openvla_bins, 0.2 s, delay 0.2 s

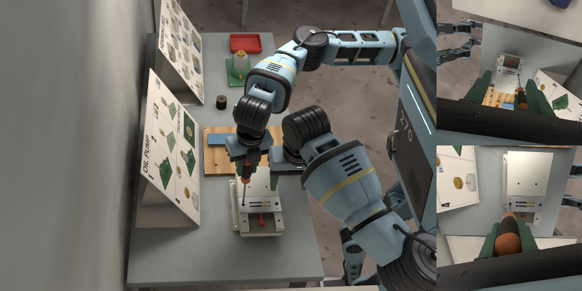R 74 63 1235, -3 66 75, 95 -21 22, 29. L 160 88 1059, -3 59 81, -100 2 -5, 60. Base. Camera 1193, 3 -66 -75

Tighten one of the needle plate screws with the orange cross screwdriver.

127 129 127 131 70 62 0 128 128 128 128 128 128 140 128 128 128
